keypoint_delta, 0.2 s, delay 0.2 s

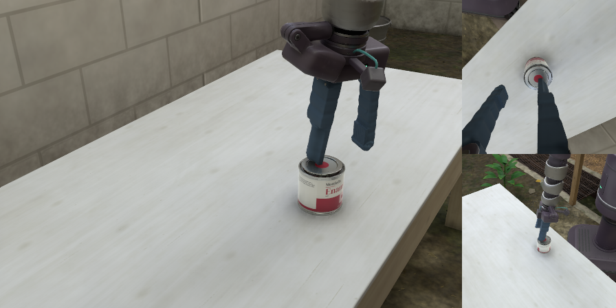R 128 391 739, -13 99 11, -89 -7 -45, 79. Camera 480, -1 47 88, 100 3 0

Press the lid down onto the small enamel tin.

R501516500499499500499499500
